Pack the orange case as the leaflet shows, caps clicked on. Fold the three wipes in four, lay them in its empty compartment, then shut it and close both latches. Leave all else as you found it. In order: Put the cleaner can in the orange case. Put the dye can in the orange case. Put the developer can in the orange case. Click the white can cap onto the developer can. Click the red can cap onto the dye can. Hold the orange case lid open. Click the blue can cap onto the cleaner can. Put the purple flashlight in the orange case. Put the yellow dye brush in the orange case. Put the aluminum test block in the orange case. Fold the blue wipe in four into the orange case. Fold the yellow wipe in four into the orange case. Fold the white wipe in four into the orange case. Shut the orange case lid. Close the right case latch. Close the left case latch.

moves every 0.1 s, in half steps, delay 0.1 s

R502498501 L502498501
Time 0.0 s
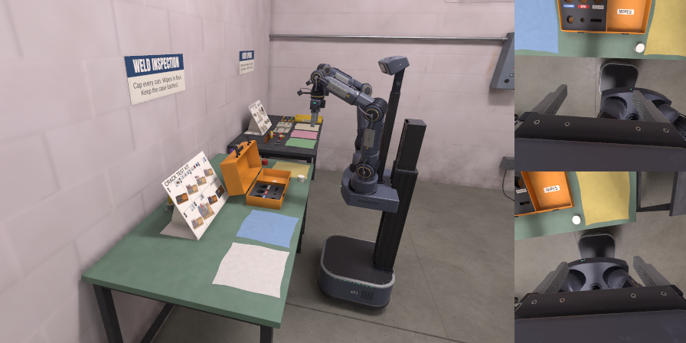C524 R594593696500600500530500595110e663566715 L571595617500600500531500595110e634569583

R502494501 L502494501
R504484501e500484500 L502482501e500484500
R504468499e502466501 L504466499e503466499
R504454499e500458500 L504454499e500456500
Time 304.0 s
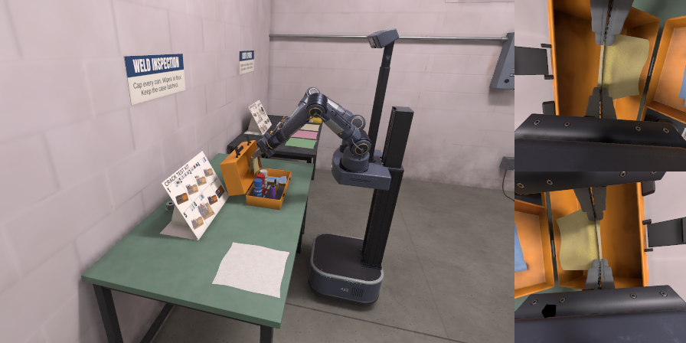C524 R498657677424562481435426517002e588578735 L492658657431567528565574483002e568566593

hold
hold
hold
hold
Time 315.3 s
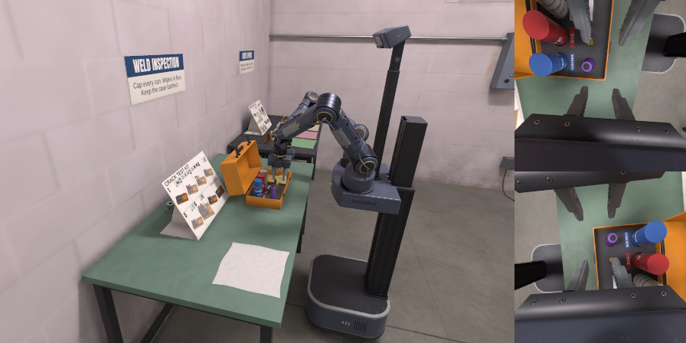C524 R530659599491593464403500525039e577577681 L525659579502599510597500475040e564556522

B499571500
B500572500
B500573500
B499575499
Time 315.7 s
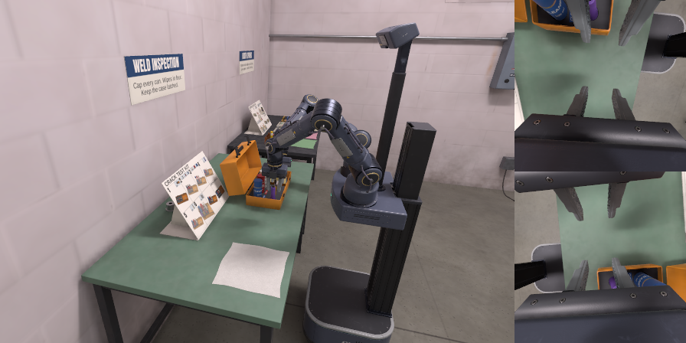C524 R523659568491593464403500525039e569577651 L518659548502599510597500475040e556556491

B499574499
B499573500
B499573501
B499570500
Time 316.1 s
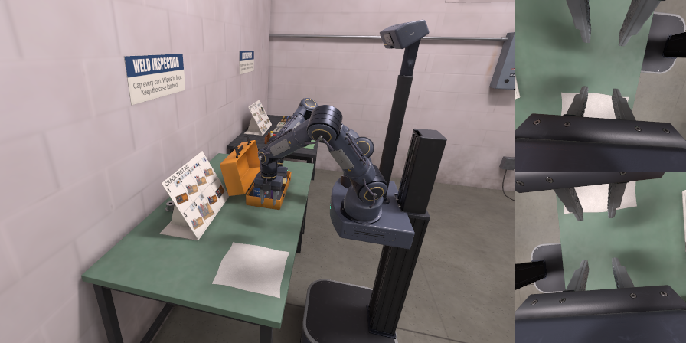C524 R516659541490593464403500525039e561577619 L511659521502599510597500475040e548556460

B499569500
B499567500
B499562500
B499560500
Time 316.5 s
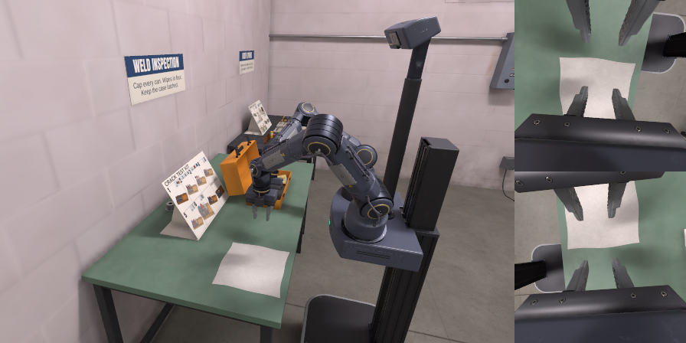C524 R507659508491593464403500525039e554577590 L502659487503599510597500475040e540556431

B499556500
B499553500
B499548500
B499544500
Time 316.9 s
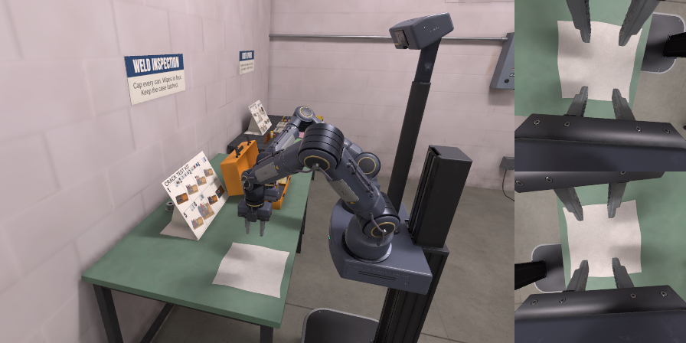C524 R501659483491593464403500525039e548577566 L496659463503599510597500475040e534556406

B500539500
B500535500
B500531500
B500525500
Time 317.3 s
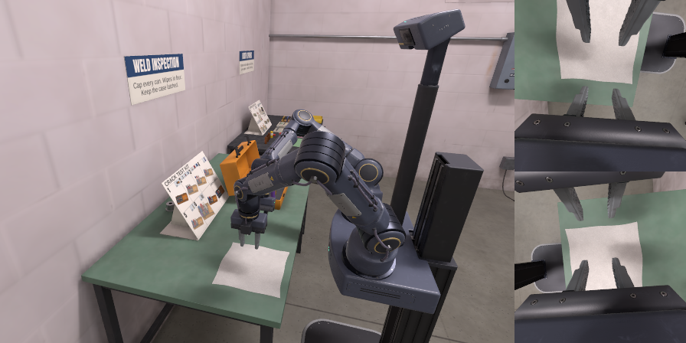C524 R497659468490593464403500525039e544577549 L492659448502599510597500475040e530556389

B500519500
B499513500
B499508500
hold
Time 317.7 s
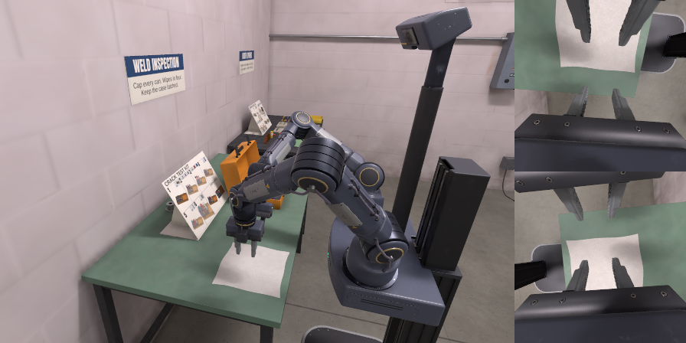C524 R495659458491593464403500525039e541577540 L490659437503599510597500475040e528556380

hold
hold
hold
hold
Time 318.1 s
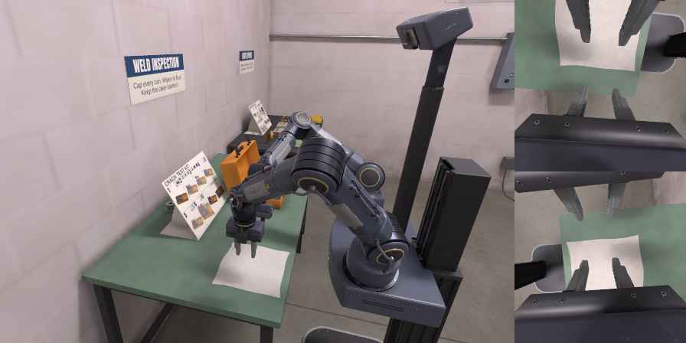C524 R495659457491593464403500525039e541577539 L490659437502599510597500475040e528556380

R488504523 L522504499
R473508548 L542508502
R467512556 L549510507
R470512549500502500500 L543512509500498500500
